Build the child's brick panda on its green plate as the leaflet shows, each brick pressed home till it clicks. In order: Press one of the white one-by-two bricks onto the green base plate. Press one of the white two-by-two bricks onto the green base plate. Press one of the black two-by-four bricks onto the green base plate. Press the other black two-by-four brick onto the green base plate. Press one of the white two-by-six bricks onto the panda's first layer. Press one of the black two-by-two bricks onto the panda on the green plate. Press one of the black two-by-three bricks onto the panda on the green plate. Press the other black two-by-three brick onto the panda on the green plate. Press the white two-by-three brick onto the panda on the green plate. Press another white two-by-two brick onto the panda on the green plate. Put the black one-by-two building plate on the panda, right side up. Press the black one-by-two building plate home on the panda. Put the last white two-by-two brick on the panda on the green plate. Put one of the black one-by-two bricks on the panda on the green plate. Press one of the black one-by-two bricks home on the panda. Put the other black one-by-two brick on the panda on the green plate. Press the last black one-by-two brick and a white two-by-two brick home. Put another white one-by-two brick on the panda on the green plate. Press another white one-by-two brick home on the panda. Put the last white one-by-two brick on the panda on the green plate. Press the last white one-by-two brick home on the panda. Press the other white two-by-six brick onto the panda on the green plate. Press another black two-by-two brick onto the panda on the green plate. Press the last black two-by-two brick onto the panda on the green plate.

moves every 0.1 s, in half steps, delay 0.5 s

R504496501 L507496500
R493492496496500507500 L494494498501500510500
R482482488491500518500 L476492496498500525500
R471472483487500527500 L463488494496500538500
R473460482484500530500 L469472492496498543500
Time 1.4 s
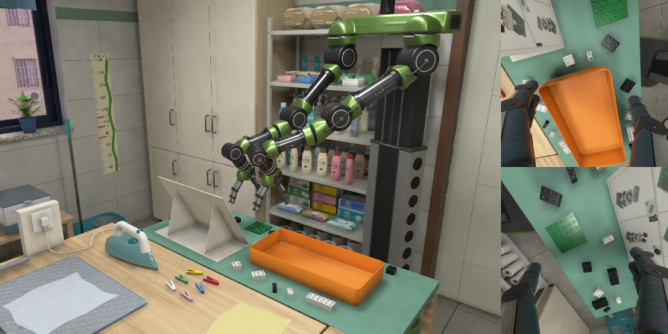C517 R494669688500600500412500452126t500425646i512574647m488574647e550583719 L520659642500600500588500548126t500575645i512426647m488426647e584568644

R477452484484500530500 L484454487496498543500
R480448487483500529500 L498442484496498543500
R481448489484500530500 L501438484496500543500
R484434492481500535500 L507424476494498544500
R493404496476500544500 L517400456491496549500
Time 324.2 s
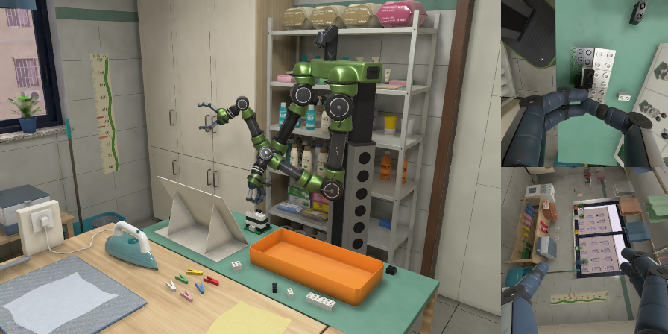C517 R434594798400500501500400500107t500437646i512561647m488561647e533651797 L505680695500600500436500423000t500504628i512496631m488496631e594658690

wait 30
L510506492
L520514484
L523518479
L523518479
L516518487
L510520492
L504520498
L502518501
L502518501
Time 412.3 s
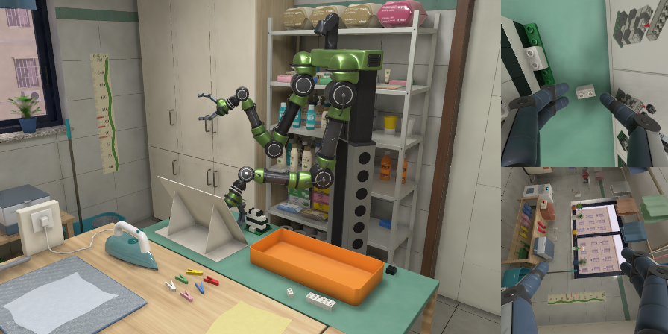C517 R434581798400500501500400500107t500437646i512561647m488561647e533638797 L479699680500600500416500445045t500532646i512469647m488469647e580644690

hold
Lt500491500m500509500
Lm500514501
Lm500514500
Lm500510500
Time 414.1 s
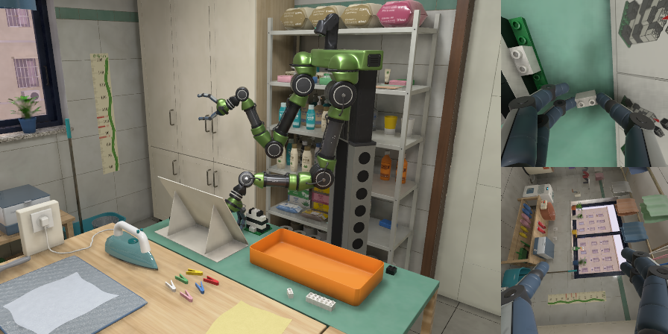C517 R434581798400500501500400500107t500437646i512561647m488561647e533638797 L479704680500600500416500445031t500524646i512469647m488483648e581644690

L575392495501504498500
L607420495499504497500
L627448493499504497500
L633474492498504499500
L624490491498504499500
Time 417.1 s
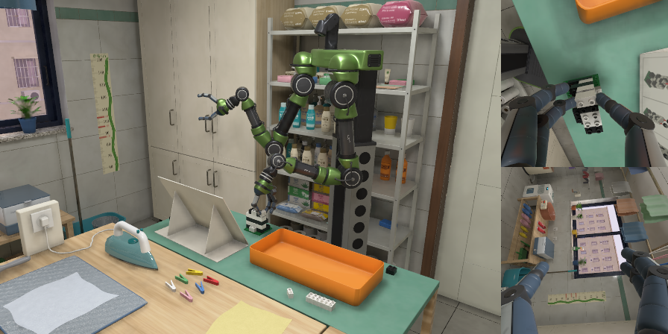C517 R434581798400500501500400500107t500437646i512561647m488561647e533638797 L514682678503600501413503450031t500524645i512469647m488483648e612644691

Lt500496501m500506497
Lt500494501m500508496
L503502499t500495500m500508497
L503500499t500498499m500503500
L503498499t500501499i500499500m500499501
Lt500502499i500497500m500498501
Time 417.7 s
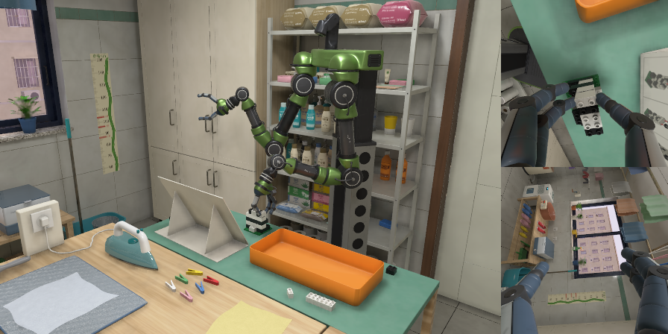C517 R434581798400500501500400500107t500437646i512561647m488561647e533638797 L514683678502600501413503450032t500525645i512469647m488482648e612644691

Lt500503499i500496500m500497500
Lt500504499i500495500m500495500
Lt500506499i500496500m500488499
L502498501t500504500i500499500
L502494501i500503500m500493499
L502482501i500505500
L503470499
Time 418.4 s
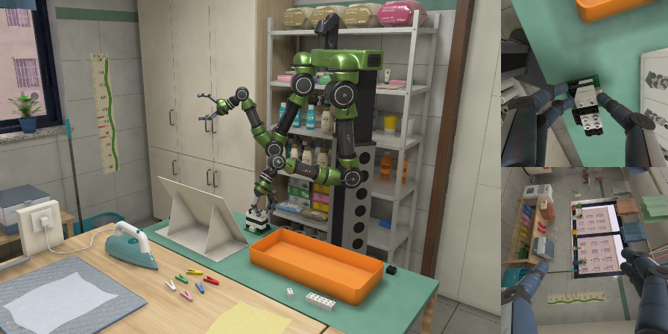C517 R434581798400500501500400500107t500437646i512561647m488561647e533638797 L514683678503600501413503450036t500527646i512467647m488480648e612644691

L503470499
L503476499
L500486500
hold
hold
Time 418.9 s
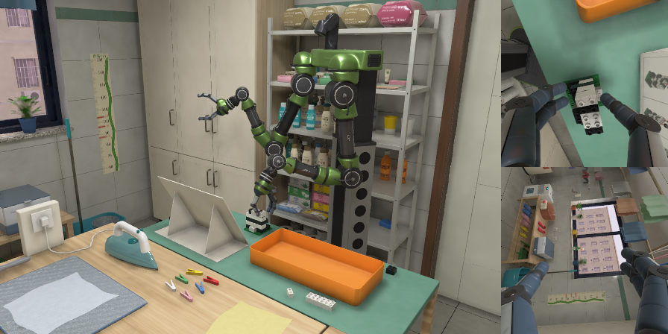C517 R434581798400500501500400500107t500437646i512561647m488561647e533638797 L514682678503600501413503450047t500532646i512467647m488469647e612644691

hold
Lt500491500i500508500m500508500
Lt500480499i500516499m500516499
Lt500479498i500520496m500520496
Lt500479497i500520495m500520495
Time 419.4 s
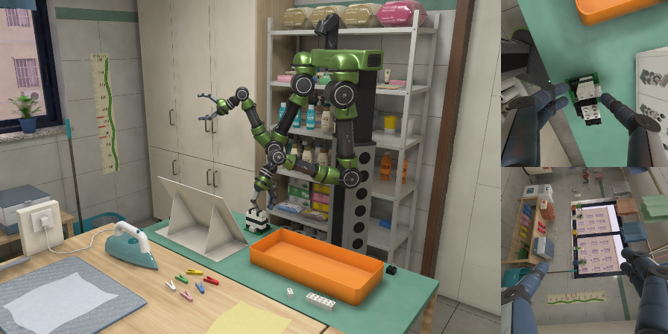C517 R434581798400500501500400500107t500437646i512561647m488561647e533638797 L514677678502600501413503450046t500532646i512469647m488469647e611644691

Lt500484496i500519494m500519494
Li500515495m500515495
hold
hold
hold
L501498506498500503500
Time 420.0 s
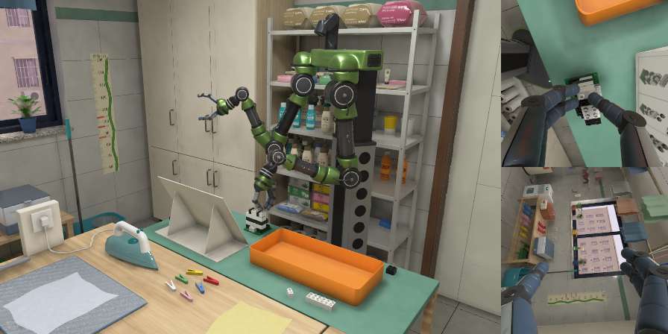C517 R434581798400500501500400500107t500437646i512561647m488561647e533638797 L514677678503600501413503450006t500511644i512488644m488487644e611644691

L498500511498500506500
L498506511
L499514504498500503500
L502518501
L503516499
L503514499
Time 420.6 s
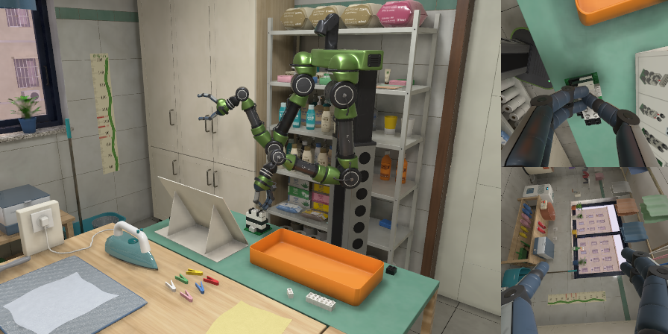C517 R434581798400500501500400500107t500437646i512561647m488561647e533638797 L514677678502600501413502450000t500505643i512497642m488497641e611644690

L503514499
L503518499
L503520499t500494498
L501518498501500498500t500492498
L501516498t500489497
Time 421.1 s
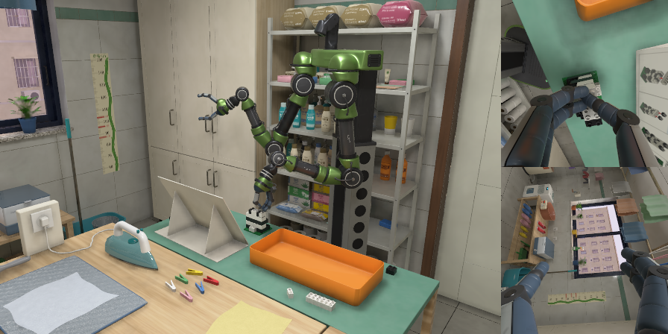C517 R434581798400500501500400500107t500437646i512561647m488561647e533638797 L513680679500600500413499450000t500505643i512497642m488497641e613644690

L501512498t500488496
L502502501t500487495
L501484506t500493497
L498464513t500497498
L490456522t500499498
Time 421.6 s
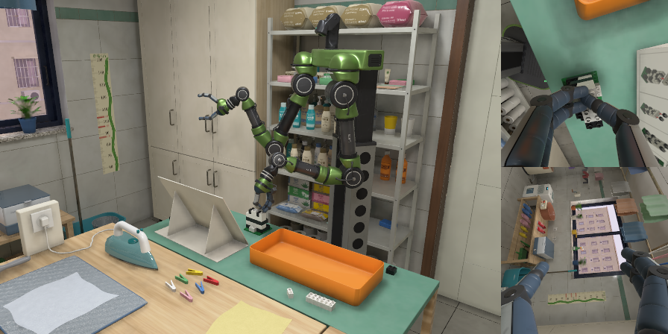C517 R434581798400500501500400500107t500437646i512561647m488561647e533638797 L513681679499600499413499450000t500503642i512497642m488498641e613644690

L487462530
L489480524
hold
Lt500496498
hold
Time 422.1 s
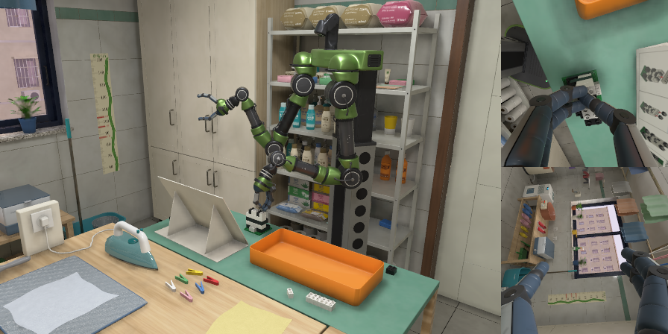C517 R433582798400500501500400500107t500437646i512561647m488561647e533638797 L513678680500600500413500450000t500502643i512496642m488496642e612644690

hold
L508500469500490500500t500511502i500488505m500488505
L512504436500478500500t500520502i500480505m500480505
L517508399500466500500t500525502i500473504m500476504
L519510374500458500500t500520501i500479502m500479502
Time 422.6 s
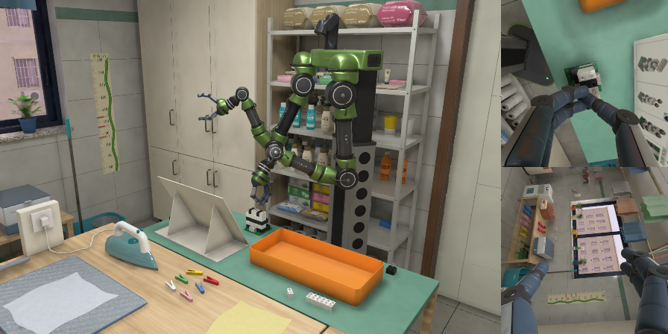C517 R434581798400500501500400500107t500437646i512561647m488561647e533638797 L510674684500600500413500450000t500504643i512497642m488498641e608645689

L523512357500454500500
L525512351498452499500
L526512349498450499500i500498500
L526512349497448501500
L525512348497448501500
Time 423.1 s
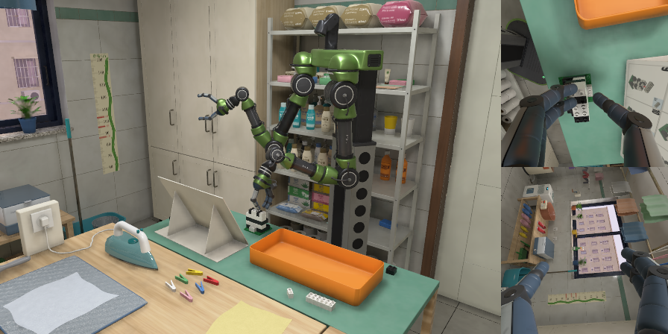C517 R434581798400500501500400500107t500437646i512561647m488561647e533638797 L512675672500600500421500439029t500524645i512478646m488479646e608645691

L525510348497450501500
L525510348498450499500
L525510348498450499500
L525510348498448499500
L525510348496448499500
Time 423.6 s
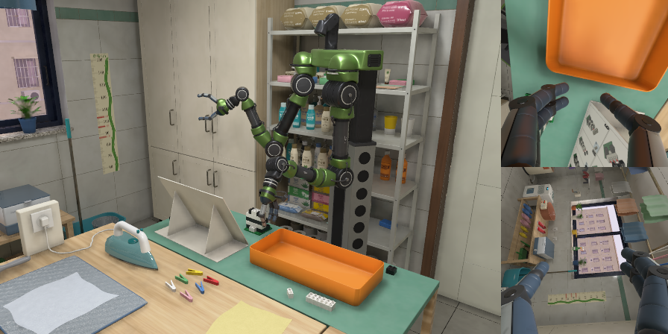C517 R434581798400500501500400500107t500437646i512561647m488561647e533638797 L518678639500600501450501414046t500532645i512469647m488469647e601645692

L525510348496448499500
L525512348498450499500
L522518349498450499500
L522526351498450499500
L521542360497454501500
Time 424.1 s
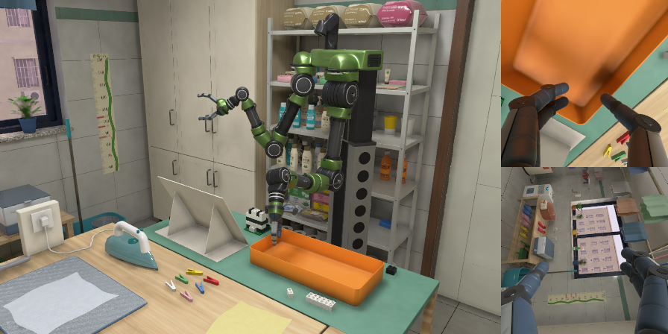C517 R434581798400500501500400500107t500437646i512561647m488561647e533638797 L523680605500600501486501401046t500532645i512469647m488469647e587645682

L521556375497458501500
L514564411497470501500
L508562448497482501500
L504542479497492501500
L502520494
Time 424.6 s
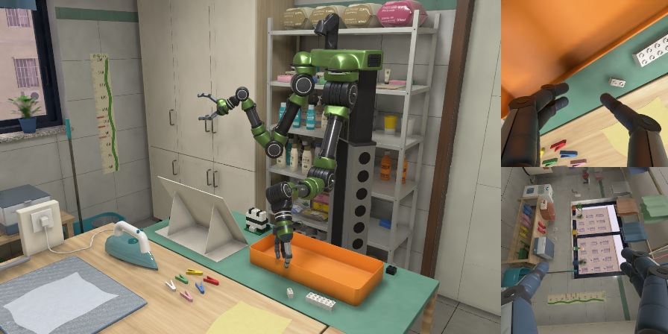C517 R434581798400500501500400500107t500437646i512561647m488561647e533638797 L528685571500600501525501403046t500532645i512469647m488469647e575638660

hold
L501500503498500499500
hold
hold
hold
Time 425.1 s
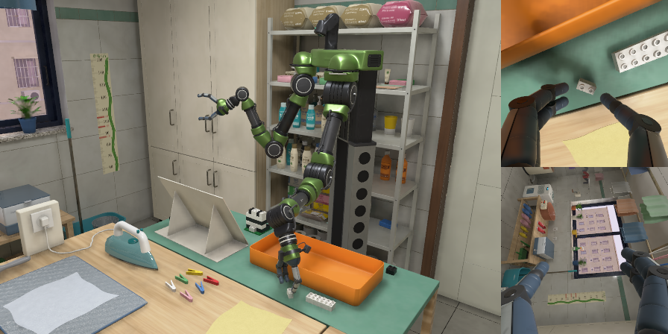C517 R434581797400500501500400500107t500437646i512561647m488561647e533638797 L531698555500600501542501409046t500532645i512469647m488469647e568629644

hold
L502496504
hold
hold
L501498503
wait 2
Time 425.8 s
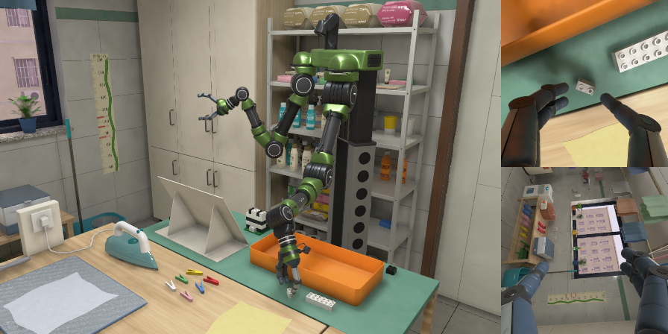C517 R434581798400500501500400500107t500437646i512561647m488561647e533638797 L530698555500600500542500409046t500532645i512469647m488469647e568629644

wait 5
L500510500
L500522500
L500528500
L502526501
L502514501499498502500
hold
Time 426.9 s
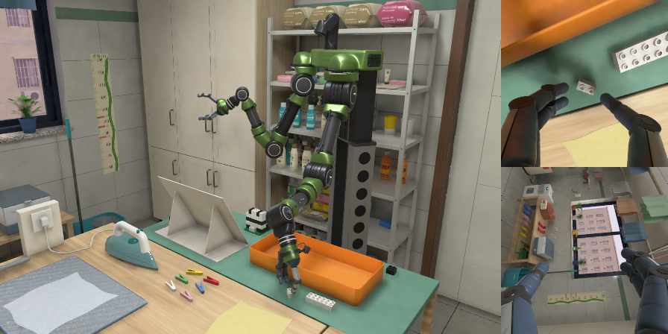C517 R434581798400500501500400500107t500437646i512561647m488561647e533638797 L530698556500600500542500409046t500532645i512469647m488469647e568629644

hold
L501498503
hold
Lt500491500i500508500
Lt500490500i500515500
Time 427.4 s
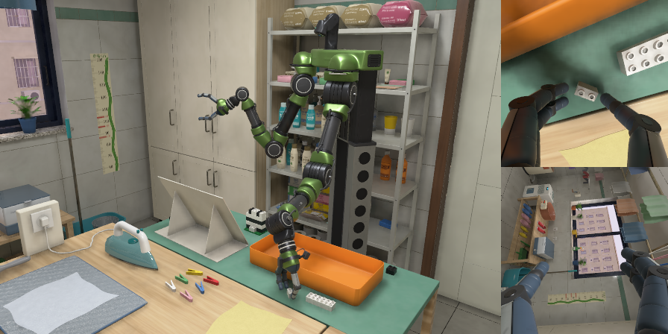C517 R434581798400500501500400500107t500437646i512561647m488561647e533638797 L530704555500600500542500409046t500532645i512469647m488469647e567628643

Li500515500
hold
Li500509499
Lt500496499i500513497
Lt500494499i500517495
Lt500491498i500520493
Lt500489498i500521492
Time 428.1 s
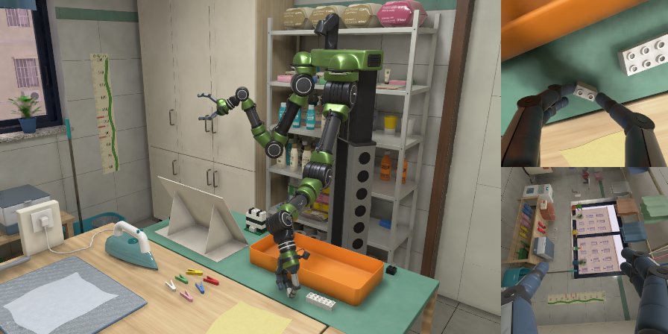C517 R434581798400500501500400500107t500437646i512561647m488561647e533638797 L530704555500600500543500409033t500524646i512479647m488469647e567628643

Lt500486496i500521491
hold
hold
L501468510500502500500
L496438524500504500500
L488412557500510500500
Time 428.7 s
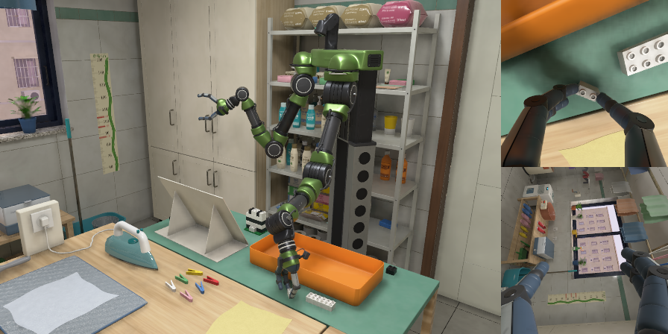C517 R434581798400500501500400500107t500437646i512561647m488561647e533638797 L530704555500600500543500410032t500525646i512484648m488469647e567628643

L480408595500516500500
L473416626500520500500
L469430643500524500500
L467446651503526499500
L466462653503526499500
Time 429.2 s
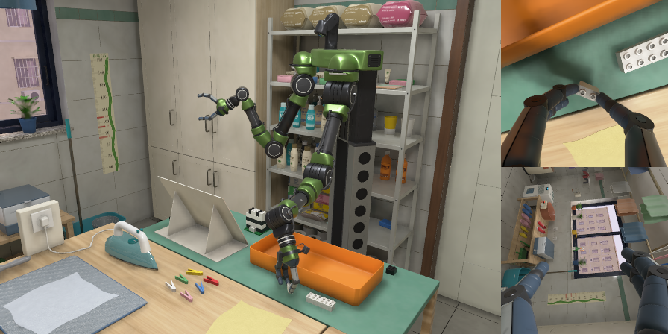C517 R434581797400500501500400500107t500437646i512561647m488561647e533638797 L530697558500600500541500409031t500525646i512484648m488469647e568630645

L464474654503526499500
L465482657501526498500
L464484659501528498500
L464484659502528501500
L464486659502528501500
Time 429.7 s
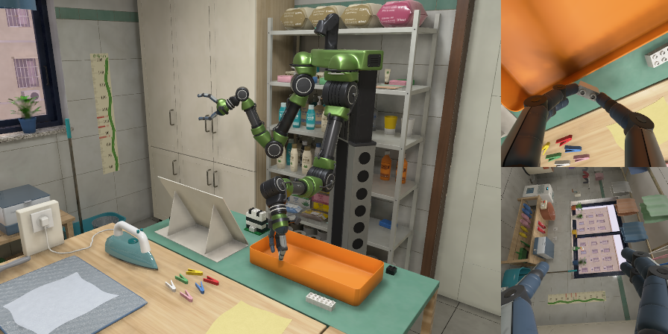C517 R434581798400500501500400500107t500437646i512561647m488561647e533638797 L523681586500600499526499403031t500525646i512484648m488469647e575640665

L464486659502526501500
L464486659503526499500
L464486659503526499500
L465486657503528499500
L465486657503528499500
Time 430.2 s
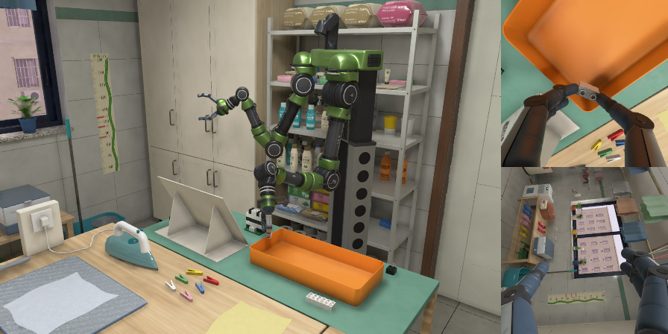C517 R434581798400500501500400500107t500437646i512561647m488561647e533638797 L514677621500600499505499400031t500525646i512484648m488469647e584644681

L465486657502528501500
L463486656502526501500
L466492653503526499500
L468500642503524499500
L477518607503518499500
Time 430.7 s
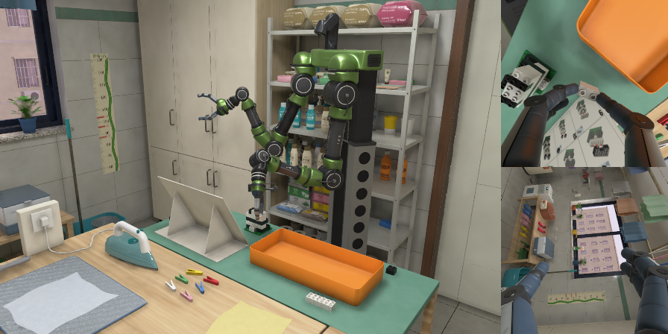C517 R434581798400500501500400500107t500437646i512561647m488561647e533638797 L506674655500600499485499401031t500525646i512484648m488469647e589645688

L484530567502512501500
L494526530
L499514512
hold
hold
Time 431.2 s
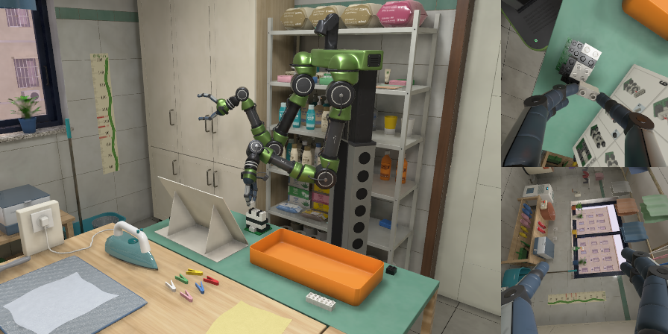C517 R434581798400500501500400500107t500437646i512561647m488561647e533638797 L497673690500600499465499406031t500525646i512484648m488469647e584645692

hold
L501500498
hold
hold
hold
hold
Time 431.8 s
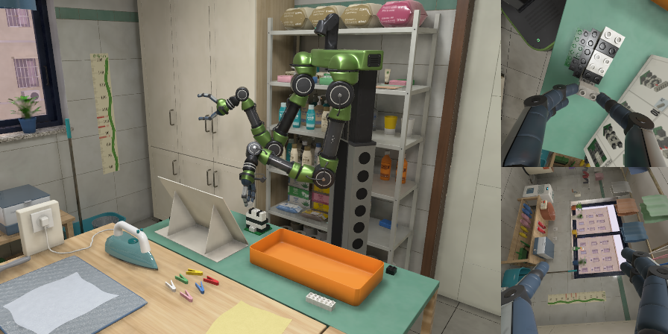C517 R434581798400500501500400500107t500437646i512561647m488561647e533638797 L496676694500600499462499407031t500525646i512484648m488469647e584645692

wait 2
L503500499502500501500
L504502498
L504514498
L502526497
L504528498
L504520498
L503512499
L503508499
L503506499
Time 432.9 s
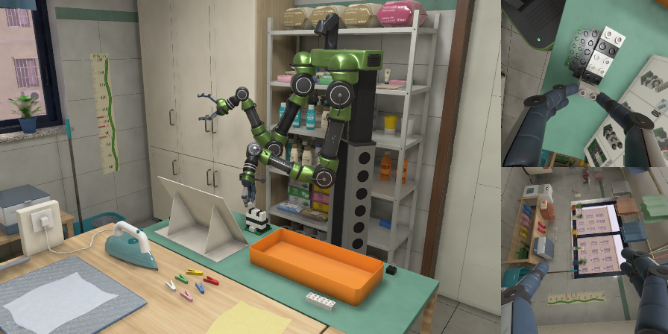C517 R434581798400500501500400500107t500437646i512561647m488561647e533638797 L496677694499600500462500407031t500525646i512484648m488469647e585645692

L503504499
hold
hold
Lt500499500i500501500
L503498499t500501500i500501500
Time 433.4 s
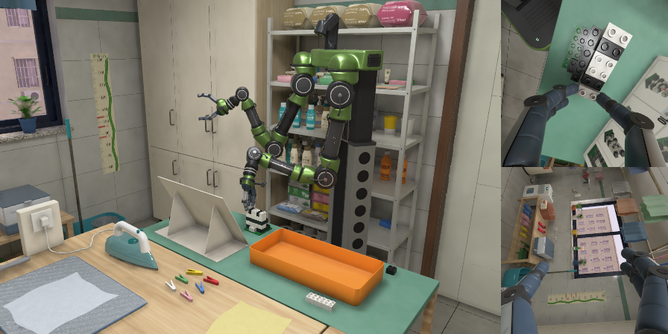C517 R434581798400500501500400500107t500437646i512561647m488561647e533638797 L497682694499600500462500407031t500525646i512484648m488469647e586645692

Lt500502500i500499500m500498500
Lt500502500i500498500m500497500
Lt500503500i500497500m500495500
L501498498t500506499i500489499m500493500
Li500487499m500496500
L501494498t500503499i500490499m500499500
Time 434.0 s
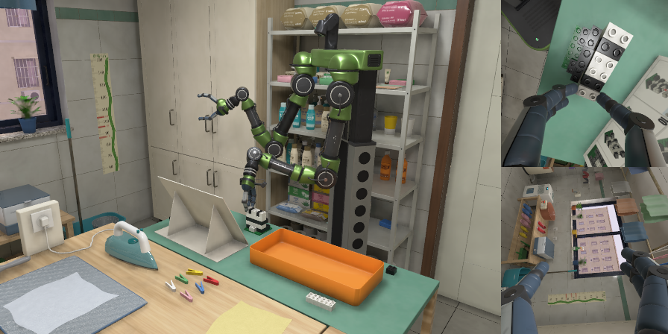C517 R434581798400500501500400500107t500437646i512561647m488561647e533638797 L497682694499600500462500407034t500526646i512482648m488469647e586645692

L503482499i500495499m500504500
L503470499m500506500
L502472501
L500480500
hold
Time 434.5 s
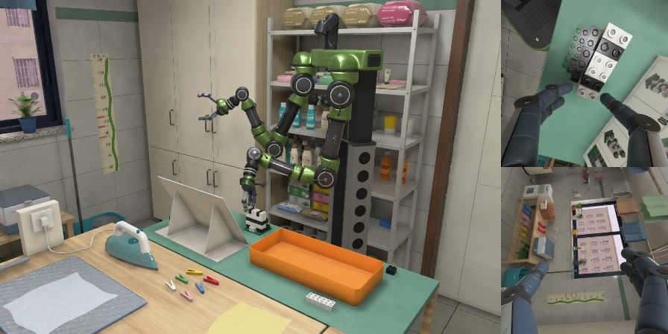C517 R434581798400500501500400500107t500437646i512561647m488561647e533638797 L497682694499600500462500407048t500532646i512472647m488463647e586645692

hold
L503498499
hold
hold
hold
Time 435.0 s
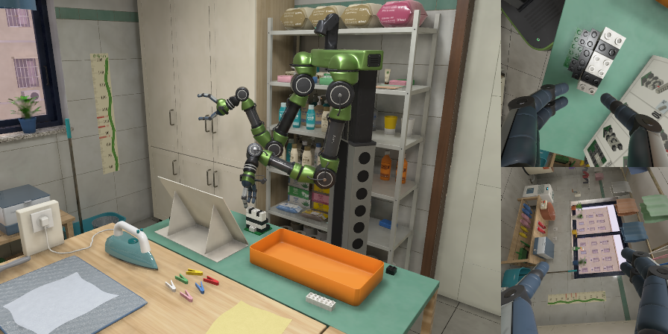C517 R434581798400500501500400500107t500437646i512561647m488561647e533638797 L497677694499600500462500407047t500533645i512469647m488468647e585645692

hold
L502500497
hold
hold
L503500499
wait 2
Lt500482500i500513501m500514500
Lt500480499i500519496m500519496
Lt500479498i500520496m500520496
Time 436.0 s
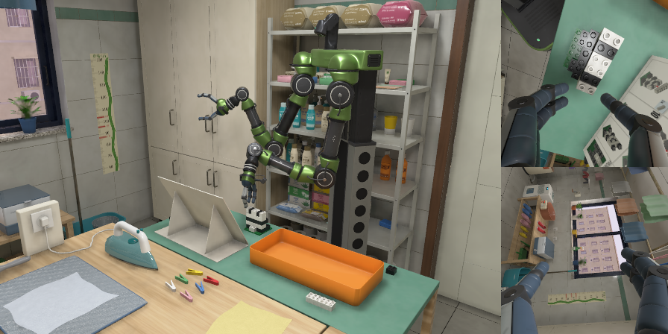C517 R434581798400500501500400500107t500437646i512561647m488561647e533638797 L497677693499600500462500407047t500533645i512469647m488469647e585645692

Lt500480496i500520494m500519495
Li500517495m500517495
Li500513496m500513496
hold
Lt500496498
hold
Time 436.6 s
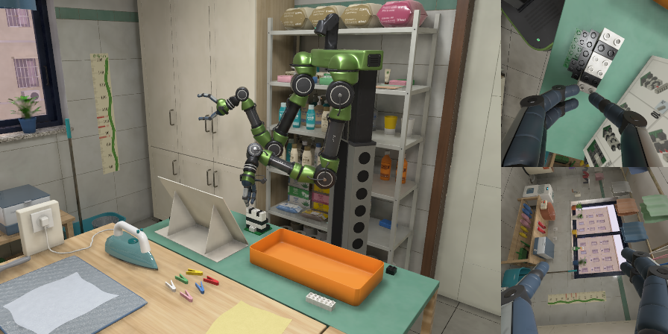C517 R434581798400500501500400500107t500437646i512561647m488561647e533638797 L497677693499600500462500407008t500512644i512487644m488487644e585645692

hold
L507498497501500498500
L512500496
L512506496
L507514497
L504516498
L503516499
L503514499
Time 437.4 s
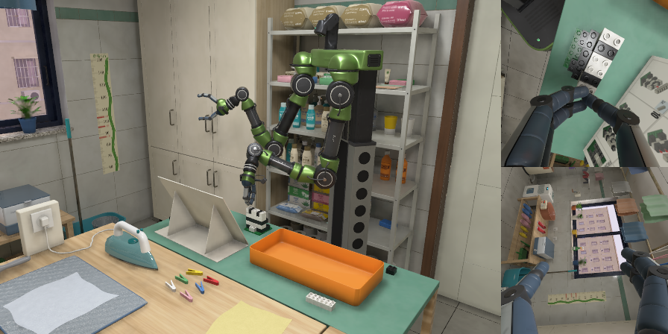C517 R434581798400500501500400500107t500437646i512561647m488561647e533638797 L497677693500600500462500407000t500505643i512497642m488497642e585645692

L503516499
L503518499
L503518499t500493497
L502518497t500490496
Lt500487495i500505498
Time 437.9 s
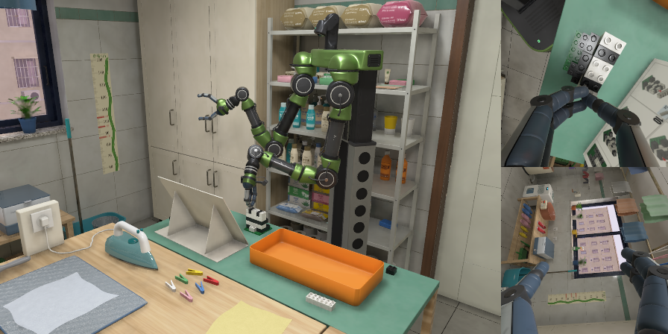C517 R434581798400500501500400500107t500437646i512561647m488561647e533638797 L498680693500600500462500407000t500505643i512497642m488497642e587645692

L502512497t500485495i500509497
L503502499t500484494i500514495m500506497
L498482503t500484493i500511496
L491464506t500485492i500508497
L479456510t500495496i500506497
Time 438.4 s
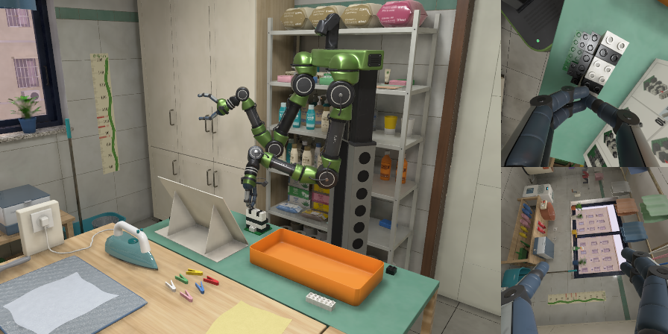C517 R434581798400500501500400500107t500437646i512561647m488561647e533638797 L498681693500600500462500407000t500503642i512498640m488497642e587645692

L472464513t500498497
L479480510t500499498
Lt500498498i500506497
hold
hold
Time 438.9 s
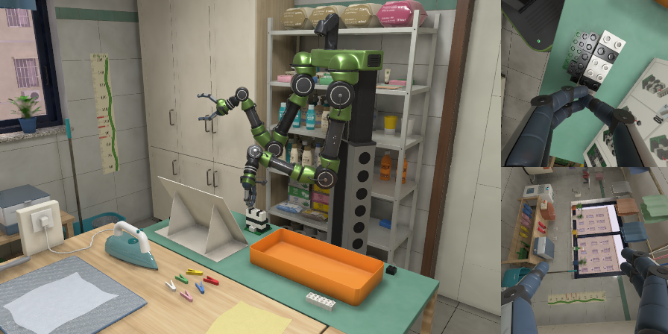C517 R433582798400500501500400500107t500437646i512561647m488561647e533638797 L497678693500600500462500407000t500500643i512497642m488495642e585645692

L514498471500492500500t500511502i500488505m500489505
L528500437500484500500t500519502i500479505m500480505
L543502399500476500500t500525502i500473504m500476504
L553502374500470500500t500528501i500471502m500471502
L560502360497466501500t500529500i500471500m500470500
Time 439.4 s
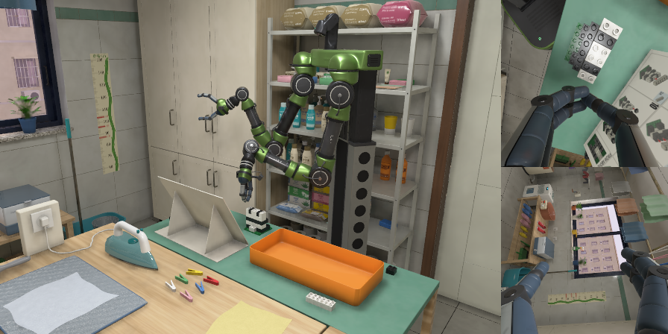C517 R434581798400500501500400500107t500437646i512561647m488561647e533638797 L493674695500600500462500407000t500504643i512498642m488497642e580644693

L563504355497464501500t500529500i500470500m500469500
L563506355498464499500t500529500i500471500m500470500
L563506355498462499500t500528500i500471500m500471500
L562508354498462499500t500518500i500483500m500483500
L563510352497464501500t500511499i500488499m500489499
